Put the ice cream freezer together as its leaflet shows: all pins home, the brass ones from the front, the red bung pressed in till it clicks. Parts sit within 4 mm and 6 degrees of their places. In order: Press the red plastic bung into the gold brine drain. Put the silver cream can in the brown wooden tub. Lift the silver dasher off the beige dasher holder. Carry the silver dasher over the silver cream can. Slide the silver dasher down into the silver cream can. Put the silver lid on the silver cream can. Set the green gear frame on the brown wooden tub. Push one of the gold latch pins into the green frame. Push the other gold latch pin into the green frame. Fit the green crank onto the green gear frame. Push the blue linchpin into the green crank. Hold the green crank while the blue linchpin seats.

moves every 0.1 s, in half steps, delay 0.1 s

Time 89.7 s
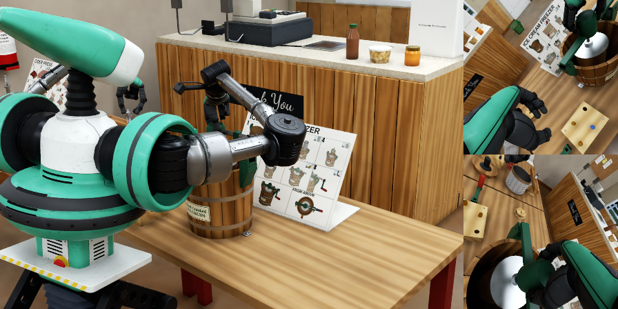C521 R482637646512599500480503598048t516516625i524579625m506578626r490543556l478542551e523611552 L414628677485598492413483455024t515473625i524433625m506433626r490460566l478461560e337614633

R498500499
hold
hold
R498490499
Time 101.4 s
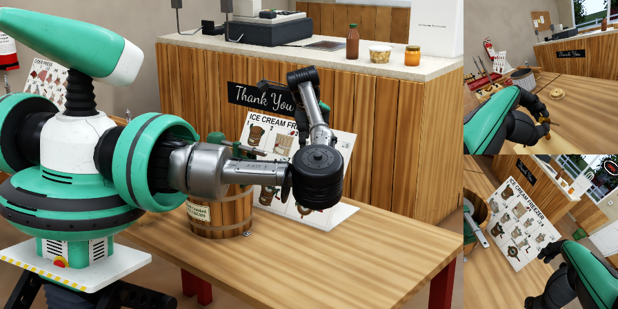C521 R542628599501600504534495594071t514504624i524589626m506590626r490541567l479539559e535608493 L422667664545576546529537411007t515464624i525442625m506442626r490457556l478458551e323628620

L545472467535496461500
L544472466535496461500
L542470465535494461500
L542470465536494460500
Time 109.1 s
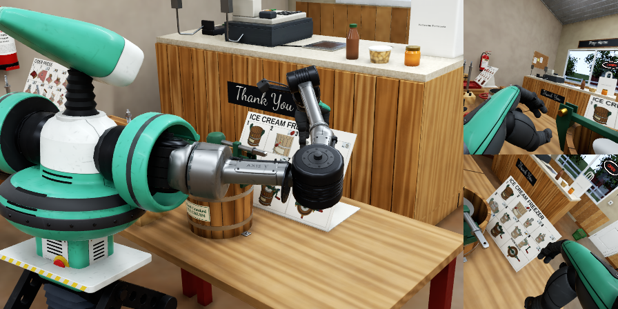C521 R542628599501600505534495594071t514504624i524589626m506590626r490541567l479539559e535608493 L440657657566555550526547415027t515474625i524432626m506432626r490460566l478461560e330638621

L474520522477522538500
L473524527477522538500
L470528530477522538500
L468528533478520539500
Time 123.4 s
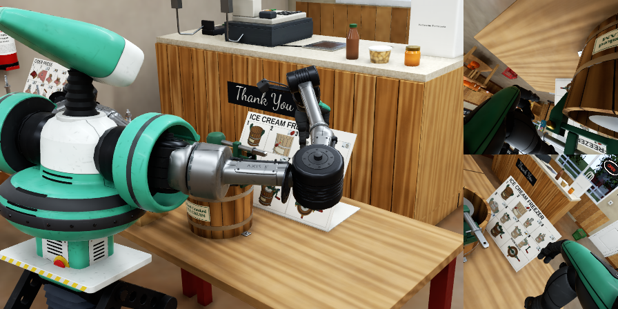C521 R542628599501600504534495594071t514504624i524589626m506590626r490541567l479539559e535609493 L491651612567505574450429550070t515512623i516396624m506457578r490460566l479461560e387608639

L496496502t500498501i499502501
L484486510496494502500t500492501i499508501
L467474522488486505500t500489501i500512501e476472504
L447466539478474508500t500487501i500512500
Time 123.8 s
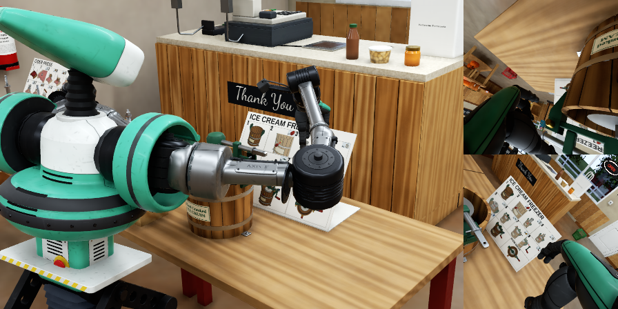C521 R542628599501600505534495594071t514504624i524589626m506590626r490541567l479539559e535608493 L488649614563509577449430550061t515506624i515405626m506456575r490460566l479461560e384606640

L432462550472466508500i500510500
L424466557467462509500i500511500
L423474561467460509500t500497498i500511500
L422484563466460506500t500492499i500505500
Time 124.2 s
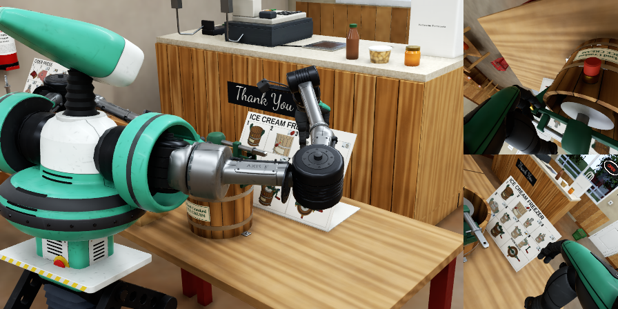C521 R542628599501600505534495594071t514504624i524589626m506590626r490541567l479539559e535608493 L473643625543529585441437551045t515497625i515417626m506456575r490460566l479461560e369601641

L425492562466458503500t500490500i500505500e430492494
L425498562466456500500t500494500i500501500e430498491
L425504562467456499500t500496500i500508499m500500499l500500499e431504487
L428512562468458497500t501500500i500501500l500500499e433506484
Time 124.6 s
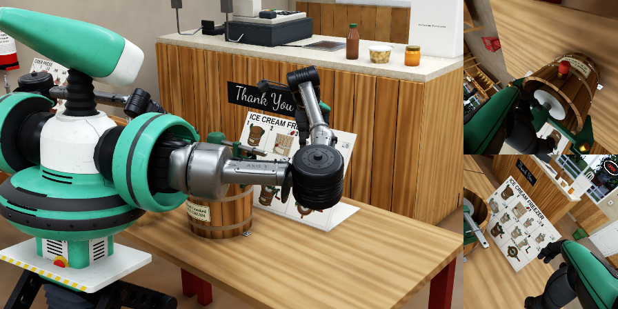C521 R542628599501600505534495594071t514504624i524589626m506590626r490541567l479539559e535608493 L456643638516551584427448545033t515488624i515422626m506456574r490460566l479461560e353601639

L429516561471458494500t500496500l501500500
L429522561472456493500i500502500l501500500
L431526562474456491500t500489499i501511498m500500498r500500498l500500498
L431532562473456488500t500499500i500500499m500500501r499500500l499500500
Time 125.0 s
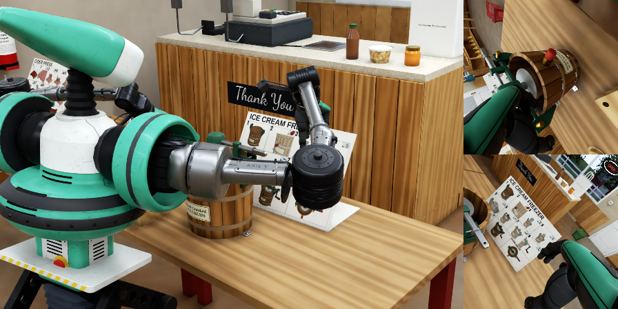C521 R542628599501600505534495594071t514504624i524589626m506590626r490541567l479539559e535608493 L437648653490571570411462526025t515482624i515428625m506456573r490460565l479461559e338604634

L429536561475456487500t500501500i500496500r500500501l500500501
L429540561477454486500
L432544560479454485500t500501500
L432550560481454482500
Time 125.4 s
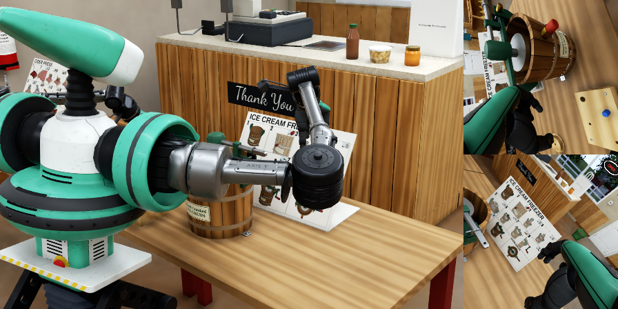C521 R542628599501600505534495594071t514504624i524589626m506590626r490541567l479539559e535608493 L422658666478584550403474499027t515483624i515424625m506456574r490460566l479461560e327607628

L430554559484454482500
L432558558487456481500
L433562556490456481500
L434566554491456480500
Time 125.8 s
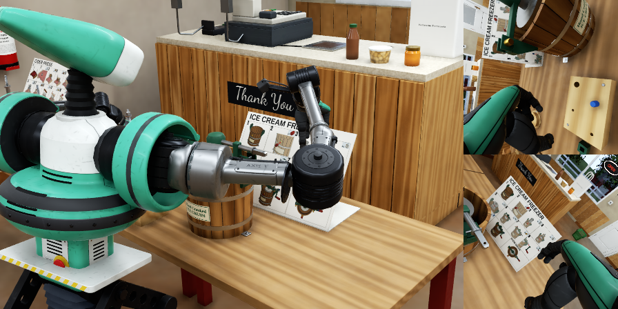C521 R542628599501600505534495594071t514504624i524589626m506590626r490541567l479539559e535608493 L408669676476591534405485472027t515483624i515424625m506456574r490460566l479461560e320609622

L437570554494456479500
L441574550495458481500
L446572543498462483500
L459560534500472487500
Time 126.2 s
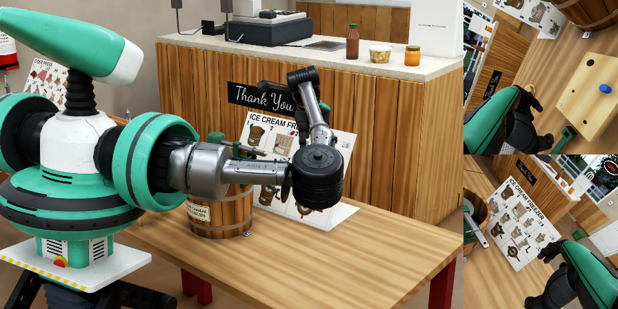C521 R542628599501600505534495594071t514504624i524589626m506590626r490541567l479539559e534608493 L395685687480596521418496443027t515483624i515424625m506456574r490460566l479461560e317611619

L475546521501482493500
L490524510501492496500
L499506502501498498500
hold
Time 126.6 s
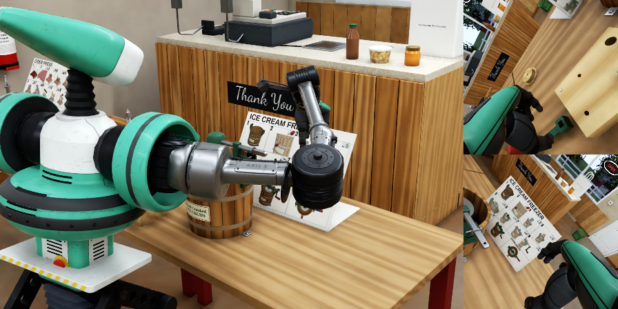C521 R542628599501600504534495594071t514504624i524589626m506590626r490541567l479539559e534608493 L390693691483597519425500434027t515483624i515424625m506456574r490460566l479461560e318613619

hold
hold
L500500500
L498508499
L495524496500498500500e505496507
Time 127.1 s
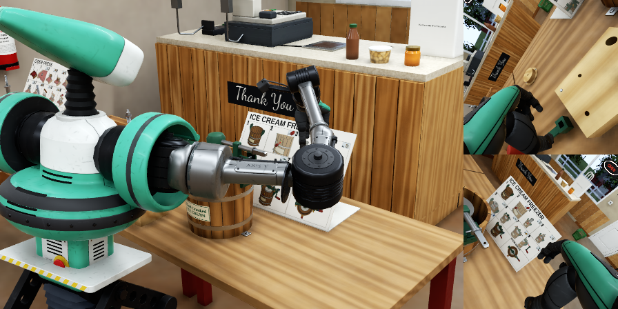C521 R542628599501600504534495594071t514504624i524589626m506590626r490541567l479539559e535608493 L390694691483597520425500434027t515483624i515424625m506456574r490460566l479461560e318613619

L495538496e508504506
L496544499e511510509
L495546496e512510510
L500536500e512510510
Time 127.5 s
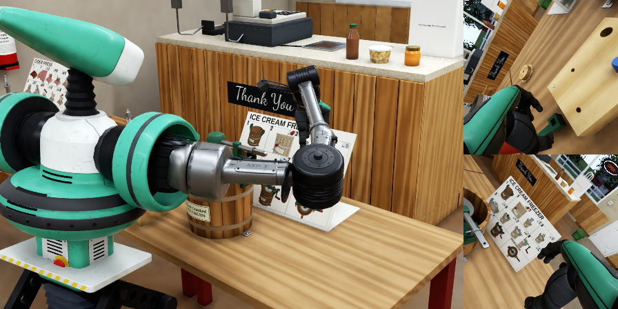C521 R542628599501600504534496594071t514504624i524589626m506590626r490541567l479539559e535609493 L389703690483597519426500433027t515483624i515424625m506456574r490460566l479461560e320614622

L500530500e507514504
L500526500e507512504
L498520499
hold
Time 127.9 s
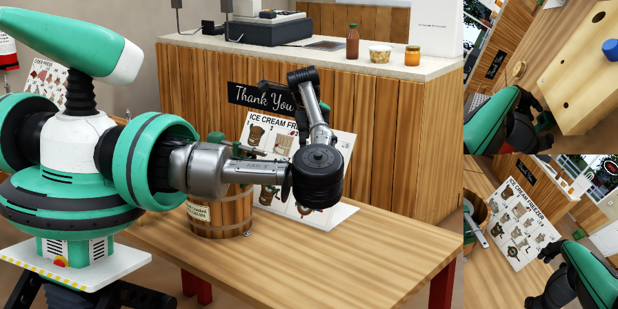C521 R542628599501600505534495594071t514504624i524589626m506590626r490541567l479539559e534608493 L389709690483597519425500433027t515483624i515424625m506456574r490460566l479461560e322617623

hold
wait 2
Lt500497500i500502500
Lt500495500i500504500
Lt500495500
